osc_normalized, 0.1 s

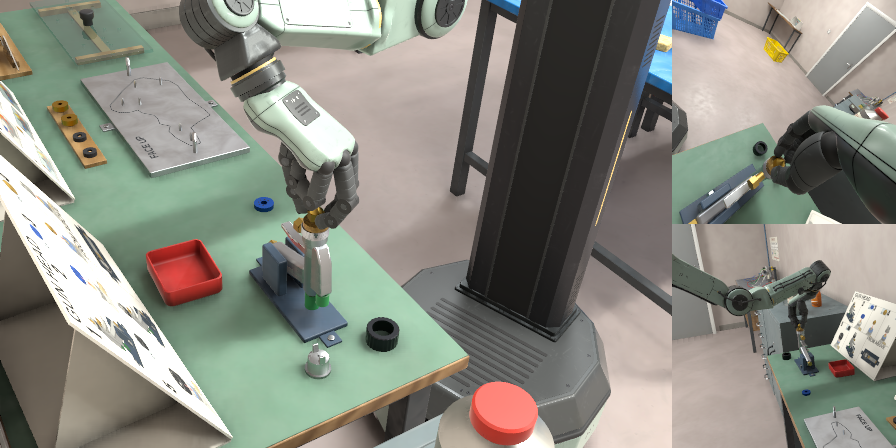R 693 8 189, 0 0 -100, -15 99 0, 15, tips 21 39 148, 31 72 150, 8 74 150, -13 52 67. Base. Camera 1302 503 747, -64 -48 -60, -63 77 5

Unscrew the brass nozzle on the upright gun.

[0.000, 0.000, 0.000, 0.000, 0.000, -0.185, 0.53, -0.004, -0.018, 0.001, 0.000, 0.011, 0.000, 0.000, 0.008, 0.000, 0.000, -0.010, 0.025, 0.000, 0.000, 0.000]
